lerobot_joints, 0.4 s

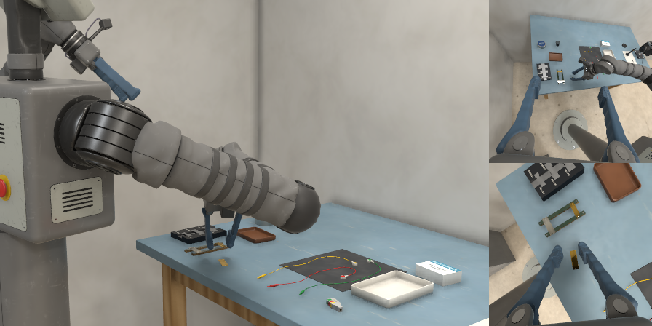R joints 62 30 -74 105 -144 85 -10, 534 -4 870, 24 37 -90, 84 -55 0, 34. L joints 83 58 -31 141 -123 117 17, 394 174 1241, 57 -41 -71, -47 -87 12, 124. Camera -656 -1176 1387, 73 66 -18, 67 -74 0
{"right_j1.pos": 61.7, "right_j2.pos": 29.9, "right_j3.pos": -74.0, "right_j4.pos": 105.3, "right_j5.pos": -144.3, "right_j6.pos": 85.5, "right_j7.pos": -10.4, "right_grip.pos": 27, "left_j1.pos": 83.0, "left_j2.pos": 57.7, "left_j3.pos": -31.3, "left_j4.pos": 140.9, "left_j5.pos": -123.2, "left_j6.pos": 117.2, "left_j7.pos": 17.0, "left_grip.pos": 100}

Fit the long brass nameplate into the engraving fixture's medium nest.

{"right_j1.pos": 62.1, "right_j2.pos": 29.5, "right_j3.pos": -74.5, "right_j4.pos": 104.8, "right_j5.pos": -144.5, "right_j6.pos": 86.2, "right_j7.pos": -10.4, "right_grip.pos": 27, "left_j1.pos": 82.9, "left_j2.pos": 57.7, "left_j3.pos": -31.2, "left_j4.pos": 140.9, "left_j5.pos": -123.2, "left_j6.pos": 117.1, "left_j7.pos": 16.9, "left_grip.pos": 100}
